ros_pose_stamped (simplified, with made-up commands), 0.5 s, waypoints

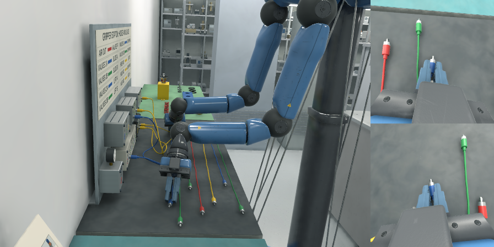R 492 -329 18, 12 -70 -71, -99 -17 0, 11. L 494 351 19, 12 70 -70, 98 -17 0, 11. Base. Camera 509 1245 529, -5 -96 -29, -100 4 5
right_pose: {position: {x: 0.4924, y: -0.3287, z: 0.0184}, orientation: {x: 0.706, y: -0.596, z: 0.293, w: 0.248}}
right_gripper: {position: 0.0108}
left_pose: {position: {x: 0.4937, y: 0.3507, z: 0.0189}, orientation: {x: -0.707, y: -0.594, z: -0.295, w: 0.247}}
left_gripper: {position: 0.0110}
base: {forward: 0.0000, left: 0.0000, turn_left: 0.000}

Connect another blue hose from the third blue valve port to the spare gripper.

right_pose: {position: {x: 0.4926, y: -0.3195, z: 0.0530}, orientation: {x: 0.728, y: -0.569, z: 0.299, w: 0.239}}
right_gripper: {position: 0.0000}
left_pose: {position: {x: 0.4941, y: 0.3338, z: 0.0530}, orientation: {x: -0.728, y: -0.567, z: -0.304, w: 0.237}}
left_gripper: {position: 0.0000}
base: {forward: 0.0001, left: 0.0000, turn_left: 0.000}
